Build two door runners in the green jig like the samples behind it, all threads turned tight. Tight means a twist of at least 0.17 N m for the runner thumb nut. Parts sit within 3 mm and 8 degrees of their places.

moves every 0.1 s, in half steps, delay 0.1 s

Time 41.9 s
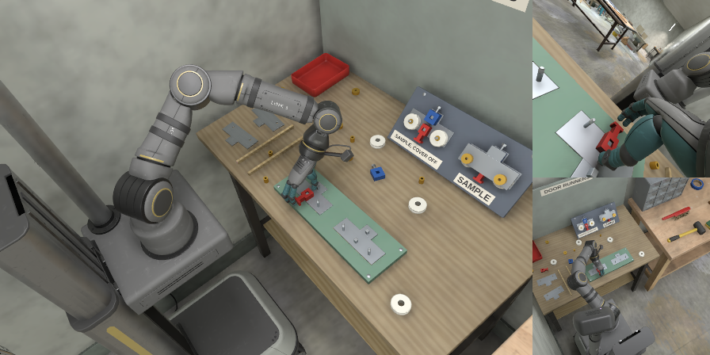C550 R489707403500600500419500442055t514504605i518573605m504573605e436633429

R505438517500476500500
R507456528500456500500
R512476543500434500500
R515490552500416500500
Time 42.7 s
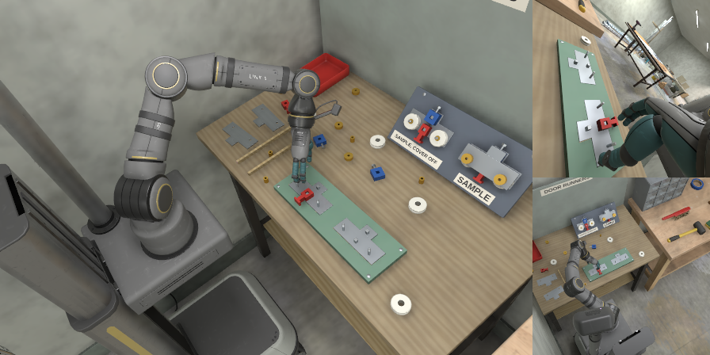C550 R493697416501600500474500403056t513505605i518573605m504573605e424627431

R517500566500400500500
R519500564500400500500
R519498564500398500500
R519500564500398500500
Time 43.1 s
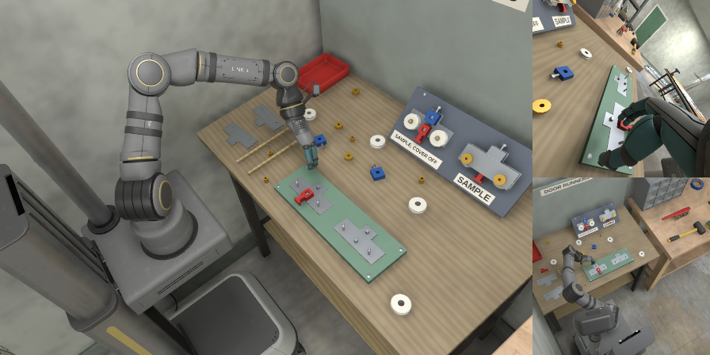C550 R495697427500600500532500405056t513505605i518573605m504573605e415623430

R517500564500398500500
R517500564501400498500
R517500564501400498500
R517500566501400498500
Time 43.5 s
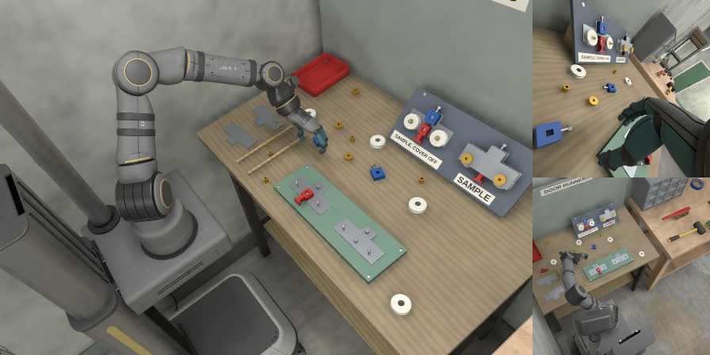C550 R498697438500600500579500438056t513505605i518573605m504573605e411617426

R517500566500398500500
R517500564500398500500
R517504559502404501500
R517512553502416501500
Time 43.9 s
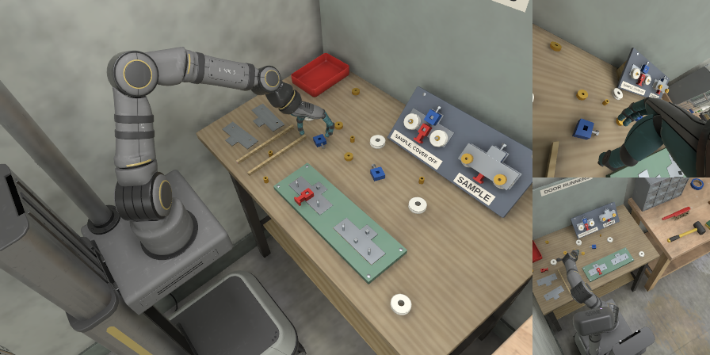C550 R501697449500600499600500492056t513505605i518573605m504573605e413612419

R514534539503436499500
R511554527503456499500
R506560513
R502550505502490501500
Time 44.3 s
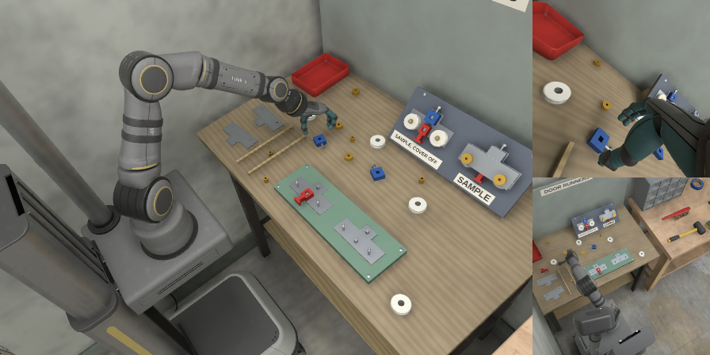C550 R503703456500600500596500528056t513505605i518573605m504573605e422611414

R502532501
hold
hold
hold
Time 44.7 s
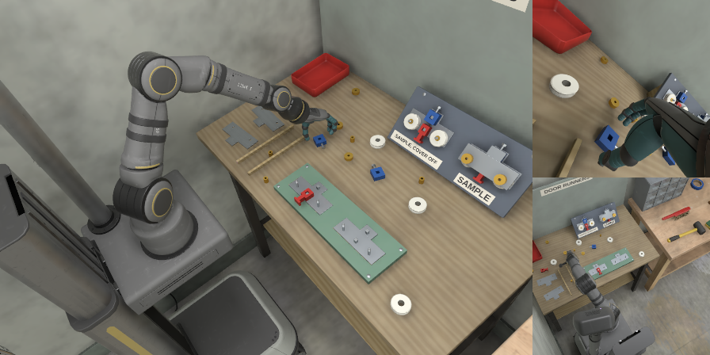C550 R503709456500600500595500531056t513505605i518573605m504573605e425613416

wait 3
R501504498t500505500i500494500m500495500
R501512498
R501518498i500495500m500495500
R500522500t500504500i500495500m500495500
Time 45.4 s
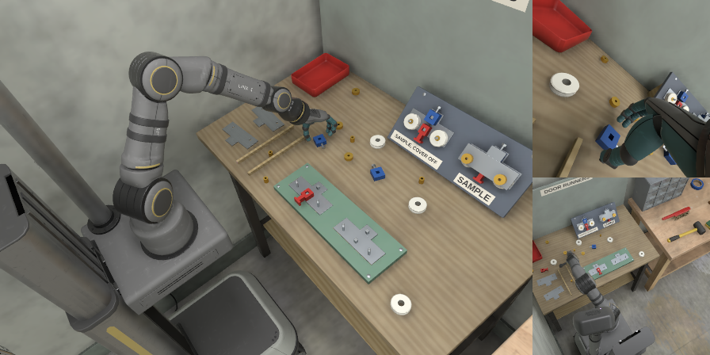C550 R503710456500600500595500530047t513508605i518568605m504569605e425613416

R500522500t500504500i500495500m500495500
R500518500t500504500i500495500m500495500
R500512500t500504500i500495500m500495500
Rt500504500i500495500m500495500
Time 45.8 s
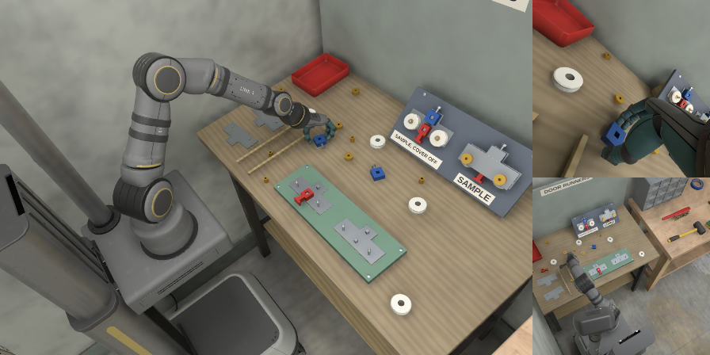C550 R503713456500600500595500530038t513513605i518563605m504563605e426615418

Rt500504500i500495500m500495500
Rt500505500i500495500m500495500
Rt500505500i500495500m500495500
Rt499500500i500497500m500495500
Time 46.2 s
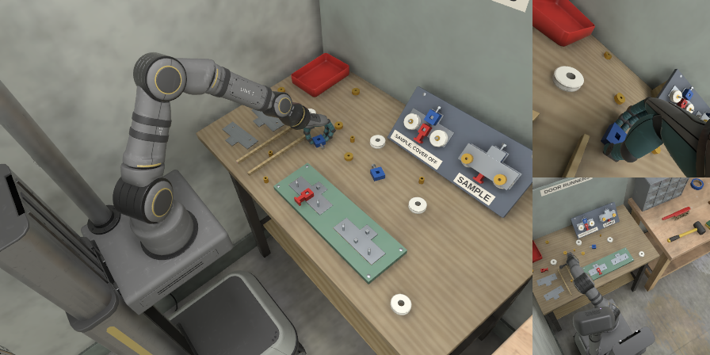C550 R503714456500600500595500530028t513517605i518557605m504558605e426615418

Rt500507498i500496499m500498499
Rt501516496i500492497m500497498
Rt502523494i499489496m500495498
hold
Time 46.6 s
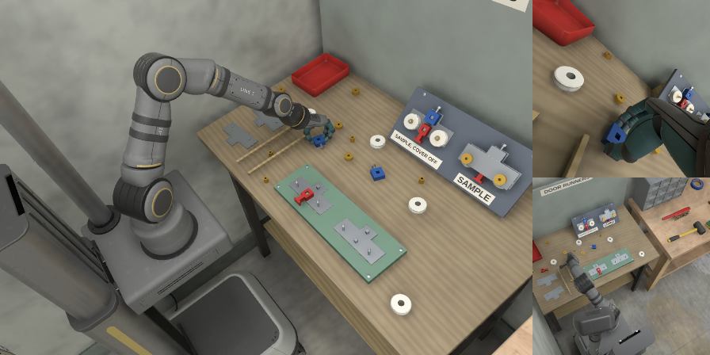C550 R503714456500600500595500530025t513518604i518556605m504557605e426615418

Ri499487496m500493497
hold
R503492499
R501482498
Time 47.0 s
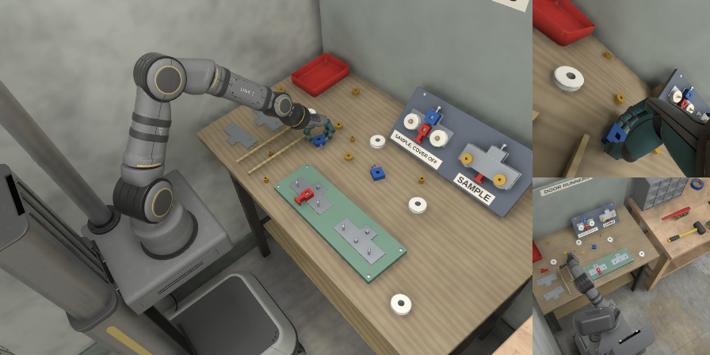C550 R503714456500600500595500530024t513519604i517556605m503556605e426615418

R501460498
R501438498
R502424494500494500500
R500424487499486502500
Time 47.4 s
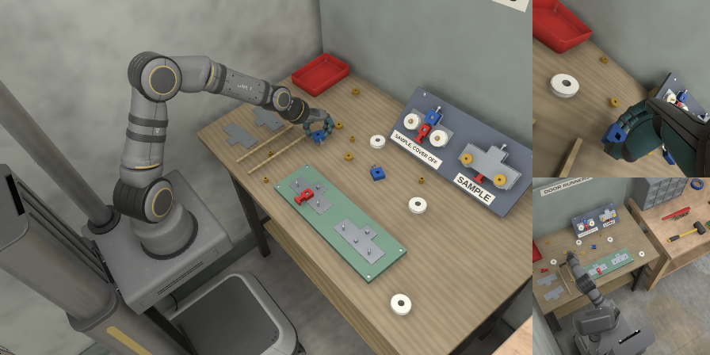C550 R503707456500600500595500531024t513519604i517556605m503556605e425613416

R499438474501470504500
R498462459500454506500e530468406
R498478448502440507500e541478400
R498490442502430505500e542488400
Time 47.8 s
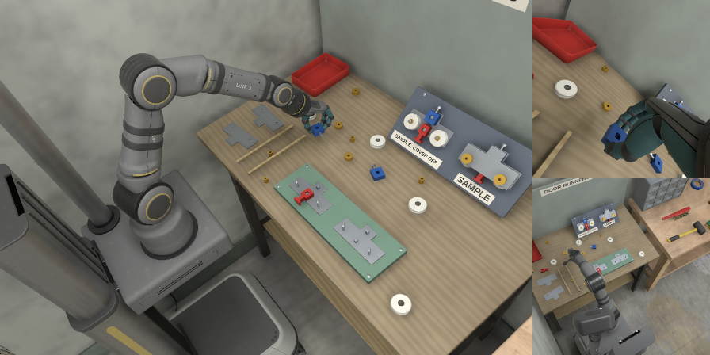C550 R502698451497600500588502547024t513519604i517556605m503556605e426607404

R497494437502422505500e544498407
R498494435502416505500e543506416
R497496433502412507500
R495496430501410509500
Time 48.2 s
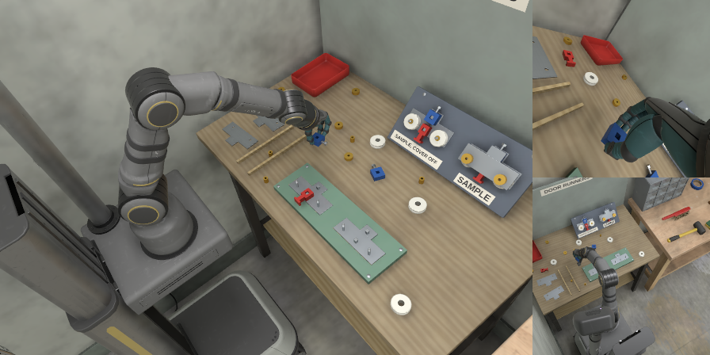C550 R501697441494600498560505580024t513519604i517556605m503556605e433606389

R494498428499410508500
R495500426497408509500
R495500426495408509500
R494500428494408506500
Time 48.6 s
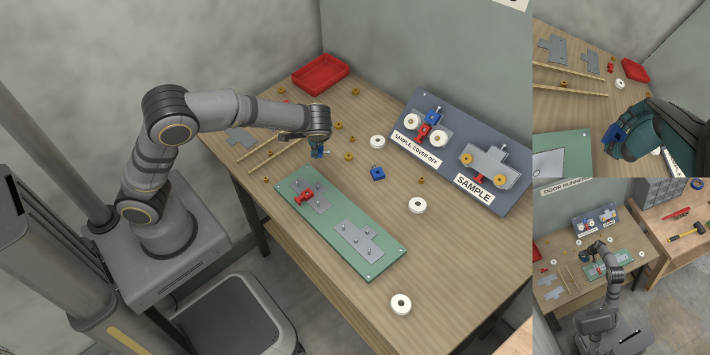C550 R500697429492599493512508599024t513519604i517556605m503556605e440609380

R492502427494410506500
R493502431492416505500
R493506438492424504500
R494520451495440502500
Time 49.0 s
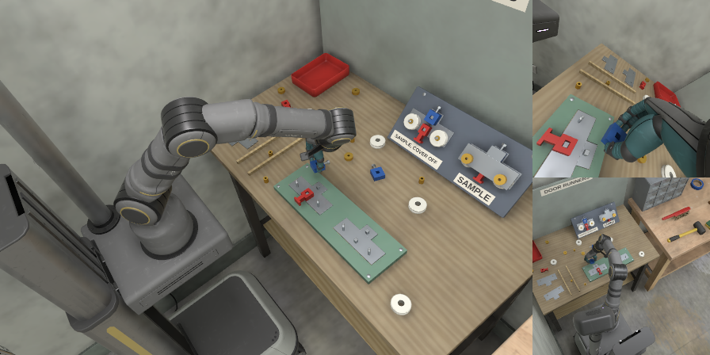C550 R499697417495599486462511592024t513519604i517556605m503556605e447615377

R495536466495458502500t500521494m500494498
R498544482
R501540492497490501500
R501526498
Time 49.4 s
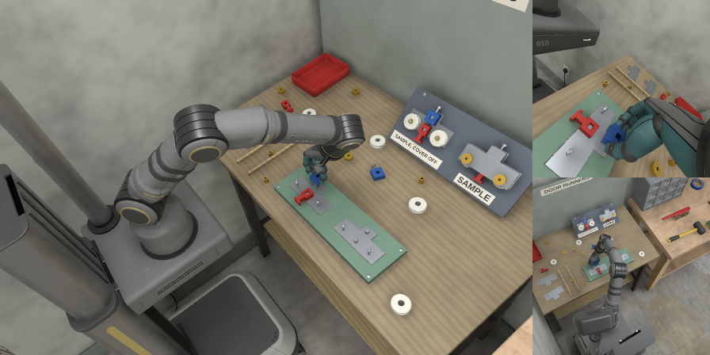C550 R499702412497598483442512581024t512519604i517556605m503557605e451619377

R500512500
hold
hold
R500500500
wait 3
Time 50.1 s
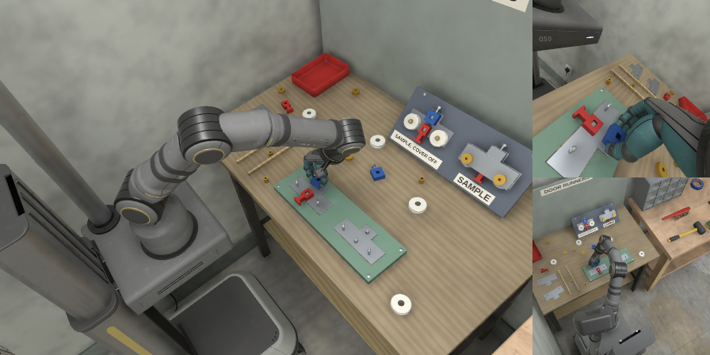C550 R499705411497598483441512580024t512519604i517556605m503557605e453620377

Rt503520494m501493498
R499500502
hold
hold
R499500502500502500500
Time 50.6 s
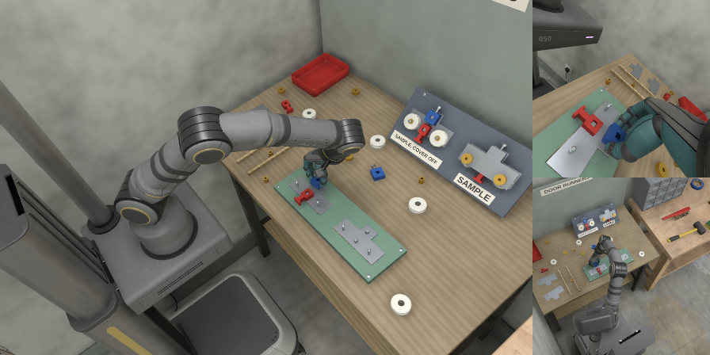C550 R499705412497598483441512580024t513519604i517556605m504557605e453620377

R499502502497508501500
R497504501497510501500
R497508501
R500510500
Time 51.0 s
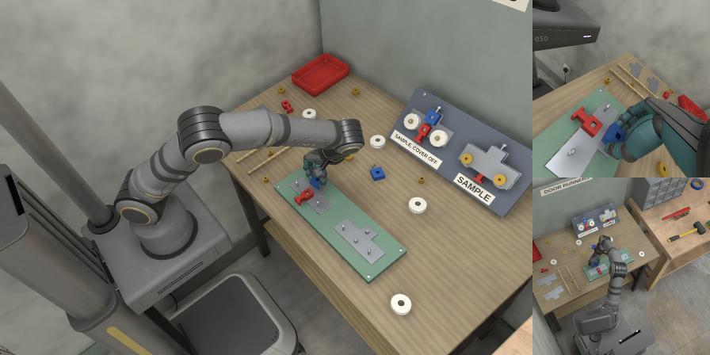C550 R498705412496598482444513582024t513519604i517556605m504557605e453620377

R500510500
R501506498
R499504497
R499502496
